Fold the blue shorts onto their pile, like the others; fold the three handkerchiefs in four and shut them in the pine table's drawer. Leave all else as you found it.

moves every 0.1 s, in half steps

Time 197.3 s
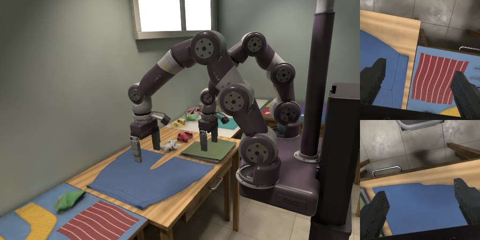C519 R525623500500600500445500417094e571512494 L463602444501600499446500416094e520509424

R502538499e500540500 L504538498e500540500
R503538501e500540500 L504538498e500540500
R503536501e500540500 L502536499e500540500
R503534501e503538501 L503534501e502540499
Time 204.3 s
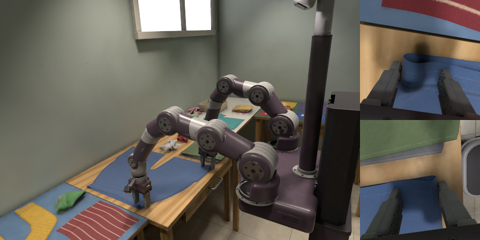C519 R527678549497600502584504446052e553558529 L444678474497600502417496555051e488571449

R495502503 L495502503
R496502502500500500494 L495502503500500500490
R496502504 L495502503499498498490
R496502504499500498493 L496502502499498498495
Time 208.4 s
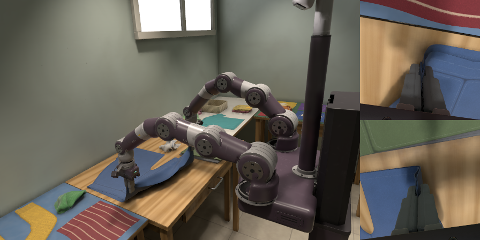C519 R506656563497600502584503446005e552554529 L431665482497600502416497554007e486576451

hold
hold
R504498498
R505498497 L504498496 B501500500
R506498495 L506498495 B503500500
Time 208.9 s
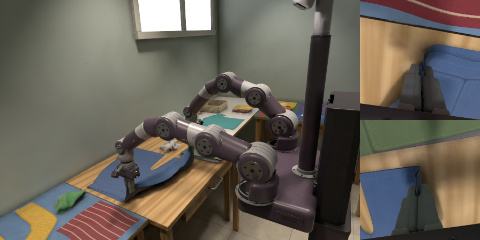C519 R506656563497600502584503446005e552554529 L431665482497600502416497554007e486576451

R506498495 L508498494 B504499500
R508500494 L508498494 B504499500
R512500492 L510496493 B505499500
R513498489 L513498489 B507499500
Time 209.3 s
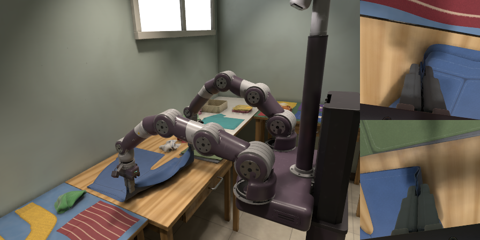C519 R506656563497600502584504446005e551553530 L431665483497600502416497554007e485573452

R513496489 L512498487 B508499501
R513498489 L512498487 B508499501
R513498487 L515498486 B509498500
R519498484 L517496485 B510498500
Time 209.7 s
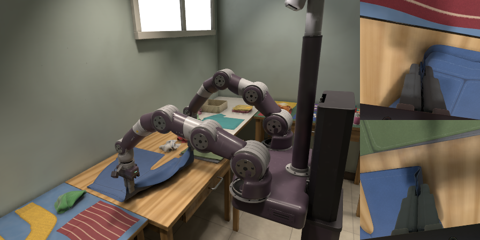C519 R506656563497600502584504446005e549551531 L431665482497600502416497554007e484570453

R520498486 L519498484 B510498500
R519498484 L519498484 B511498500
R521498483 L519498484 B512498500
R522498482 L520498481 B513498501
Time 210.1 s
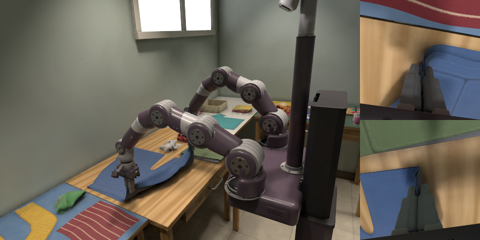C519 R506656563497600502584504446005e548548533 L431665482497600502416497554007e481565455

R521498480 L521498480 B514498501
R523498479 L521498480 B514497500
R525500479 L523498479 B514497500
R526498480 L526496480 B515498501
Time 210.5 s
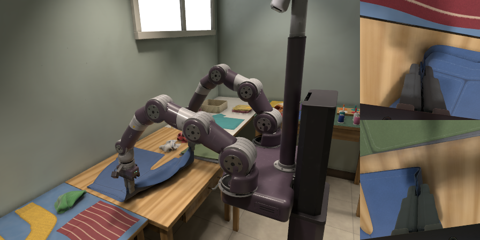C519 R506656563497600502584504446005e545545535 L431665482497600502416497554007e478561457

R525498479 L525496479 B516498501
R524498477 L524500477 B516497500
R527498478 L524498477 B516497500
R530498479500502500500 L525496479 B516497501
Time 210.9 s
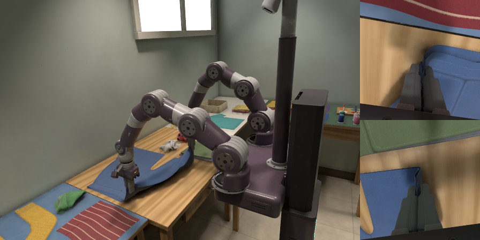C519 R506656563497600502584504446005e543542537 L431665482497600502416497554007e475556460

R529498477 L527498478 B517497501
R526498476 L526498476 B517497500
R526500476 L524498477 B517497500
R529500477 L526498476 B517497501
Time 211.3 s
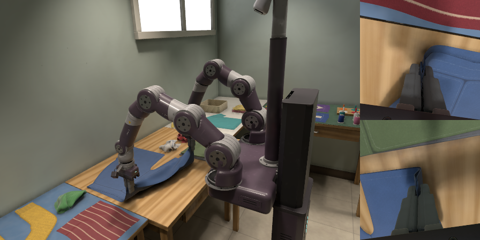C519 R506656563497600502584504446005e540540540 L431665482497600502416496554007e471553462

R529498477 L526498476 B517497501
R527498478 L527498478 B517497500
R527498478 L527498478 B516497500
R527498478 L524498477 B516498501
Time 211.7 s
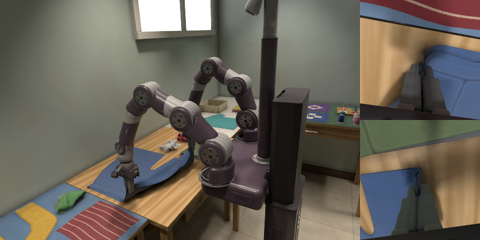C519 R506656563497600502584504446005e537537542 L431665482497600502416497554007e467549465

R527498478 L526498476500502500500 B516498501
R526498476 L524498477 B516497500
R525498479 L523498479 B516497500
R524500481 L524498481 B515497500
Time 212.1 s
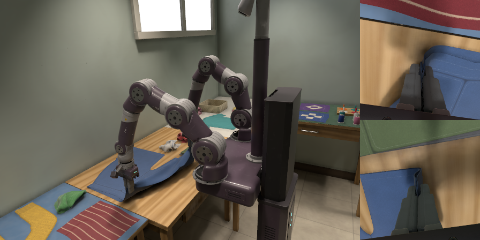C519 R506656563497600502584504446005e534535545 L431665482497600502416496555007e464547468

R524500481 L523498479 B514498501
R526498480 L521498480 B514498501
R521496480 L521498480 B513498500
R521498483 L519498484 B512498500
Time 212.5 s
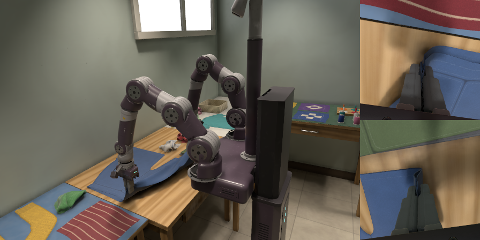C519 R506656563497600502584504446005e531534547 L431665482497600502416496554007e460545470

R519500484 L519498484 B512498500
R519500484 L517498485 B512498501
R518498487 L517500485e501494497 B511498501
R516498487500502500500 L515500486e501494497 B509498500
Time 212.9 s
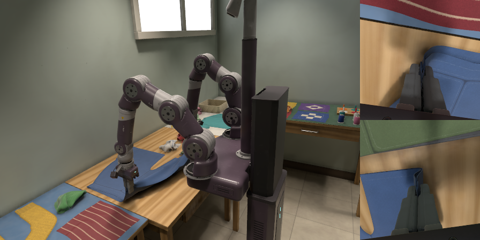C519 R506656563497600502584504446005e529533549 L431665482497600502416496554007e457543471

R516498487 L513498487 B508498500
R514498488 L514496488 B508499500
R513498489 L513496489 B507499500
R509500491 L509500491498500501500 B506499500
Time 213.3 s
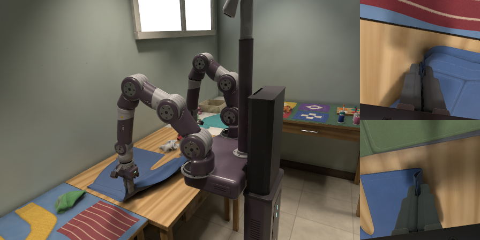C519 R506656563497600502584504445005e527532550 L431665482497600502416496554007e455542473

R510498493 L508500494 B505499500
R509498496 L508498494 B504499500
R506498495 L508498494 B503499500
R504498496 B502500500
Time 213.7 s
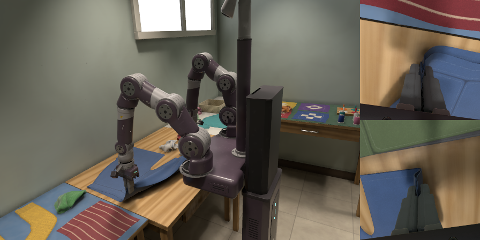C519 R506656563497600502584504446005e526532551 L431665482497600502416497554007e454542474

R504500498
hold
R502498499
hold
